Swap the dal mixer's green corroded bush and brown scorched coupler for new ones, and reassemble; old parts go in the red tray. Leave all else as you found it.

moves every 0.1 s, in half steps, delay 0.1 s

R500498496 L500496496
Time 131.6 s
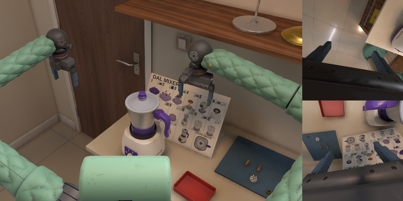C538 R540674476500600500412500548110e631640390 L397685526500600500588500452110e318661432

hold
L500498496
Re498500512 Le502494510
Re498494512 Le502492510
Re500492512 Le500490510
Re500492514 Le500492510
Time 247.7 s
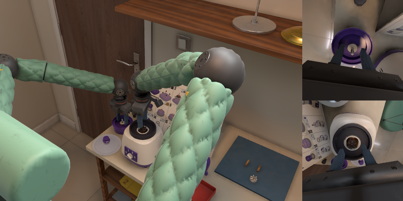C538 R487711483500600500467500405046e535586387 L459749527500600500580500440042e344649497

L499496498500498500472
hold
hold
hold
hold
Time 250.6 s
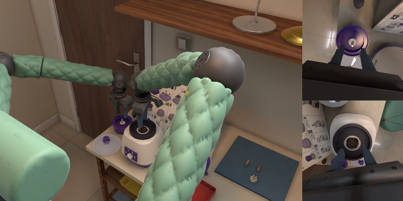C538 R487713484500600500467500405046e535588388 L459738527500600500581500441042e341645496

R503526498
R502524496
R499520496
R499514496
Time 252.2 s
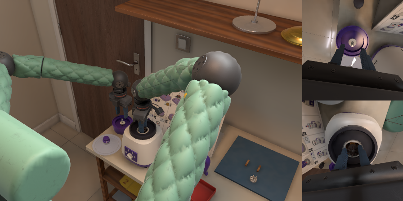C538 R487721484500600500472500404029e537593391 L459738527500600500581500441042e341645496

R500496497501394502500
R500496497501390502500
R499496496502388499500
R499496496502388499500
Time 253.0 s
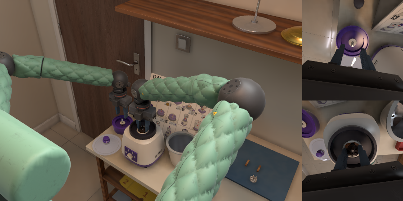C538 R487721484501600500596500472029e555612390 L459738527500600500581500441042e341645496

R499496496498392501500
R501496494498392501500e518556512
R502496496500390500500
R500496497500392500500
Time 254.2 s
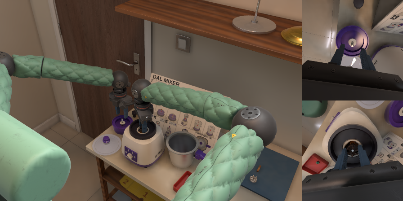C538 R487721484500600500448500586029e567634389 L459738527500600500581500441042e341645496

R500494497502390499500
R500494497502392499500
R500494497502390499500
R500494497502398499500
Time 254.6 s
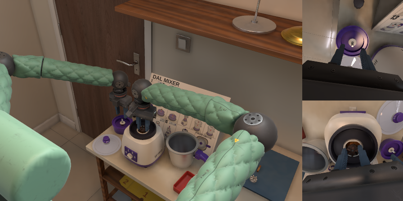C538 R488721484499600500402499522029e569639389 L459738527500600500581500441042e341645496

R500494497502436499500e494516509
R500494497502474499500
hold
hold
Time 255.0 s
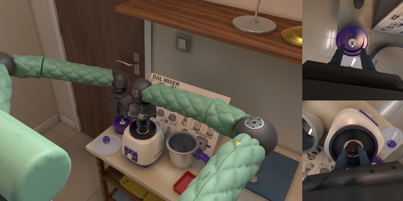C538 R488721484500600500401500483029e569640389 L459738527500600500581500441042e341645496

R499494498502500499517
hold
hold
R500496497
R499498496500508500500
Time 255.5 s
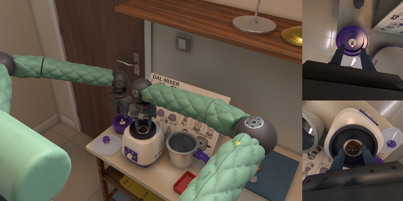C538 R487720484500600500401500483046e569640389 L459738527500600500581500441042e341645496

R500498497500546500500
R500498497500588500500
R500498497500608500500e487488509
R501496494500610500500
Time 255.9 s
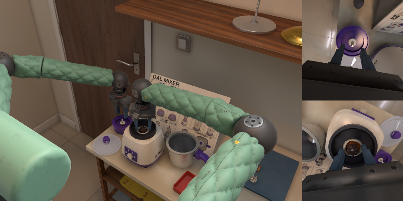C538 R487721484500600500403500525046e568637389 L459738527500600500581500441042e341645496

R499494496500614500500
R500498497500612500500
R502496499501614502500e486484508
R500496497501614502500
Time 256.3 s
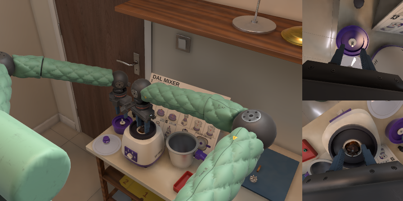C538 R487721484500600500452500588046e566632389 L459738527500600500581500441042e341645496

R499496496500616500500
R499496496500610500500e481484511
R500496497500612500500
R500496497500614500500
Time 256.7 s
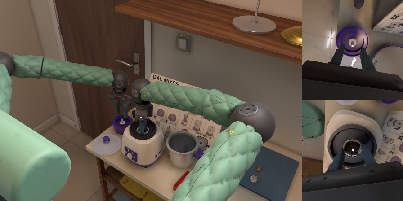C538 R488721484500600500533500594046e563625389 L459738527500600500581500441042e341645496

R500498497500612500500e478480511
R500498497500612500500
R500496497500614500500
R499496496500612500500e474476511
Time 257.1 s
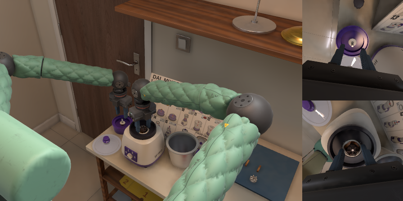C538 R487721484500600500592500539046e559618389 L459738527500600500581500441042e341645496

R499496496502612499500
R499496496502614499500
R500496497501612502500e468476513
R500496497501614502500
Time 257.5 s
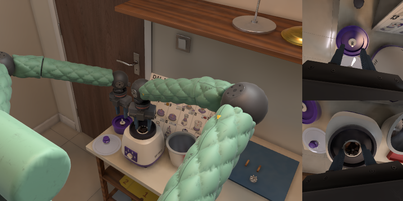C538 R487721484500600500591500459046e554609389 L459738527500600500581500441042e341645496

R500496497500614500500
R500496497500612500500
R500496497500612500500e450470516
R499496496500612500500
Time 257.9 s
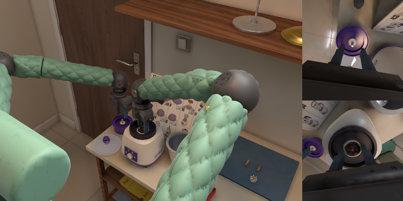C538 R488721484500600500521500402046e545599390 L459738527500600500581500441042e341645496

R499496496500590500500
R500496497500564500500
R502498496500534500500
R500496497
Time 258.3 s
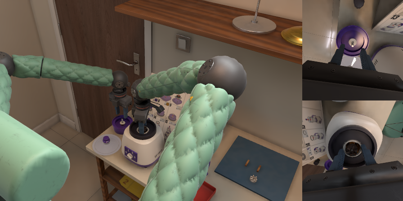C538 R487720484500600500473500404046e537593390 L459738527500600500581500441042e341645496

hold
R500498497500500500460
R500498497500500500460
R500496497500500500460
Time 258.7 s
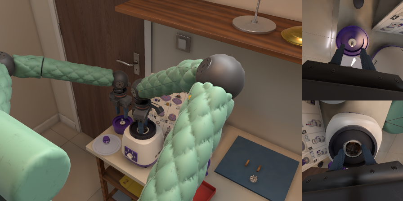C538 R488721484500600500471500404030e537593390 L459738527500600500581500441042e341645496

R499496496500500500470
R499496496501492502500
R499496496501456502500
R499496496500416500500
